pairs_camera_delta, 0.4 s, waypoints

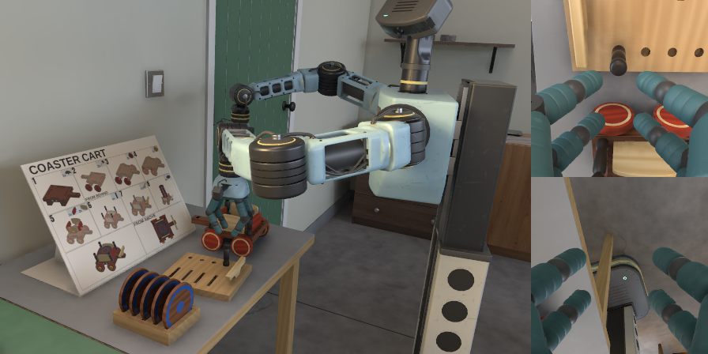R -90 -50 1465, -6 95 29, 56 -21 80, 47, tips 19 -32 131, 19 32 131, -19 31 131, -19 -31 131. L -87 121 1067, -5 96 28, -95 -13 27, 23, tips 19 20 131, 19 -20 131, -19 -19 131, -19 19 131. Base. Camera 533, 5 -96 -28

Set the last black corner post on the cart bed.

R: position x=+0 y=+0 z=+0 grip=-1 index index_x=+0 index_y=+0 index_z=+0 middle middle_x=+0 middle_y=+0 middle_z=+0 ring ring_x=+0 ring_y=+0 ring_z=+0 | L: position x=+0 y=+40 z=+14 rotation rx=+0.0 ry=+0.0 rz=+0.0 grip=-1 index index_x=+0 index_y=+0 index_z=+0 middle middle_x=+0 middle_y=+0 middle_z=+0 ring ring_x=+0 ring_y=+0 ring_z=+0 | base forward=+0 left=+0 turn_left=+0.0
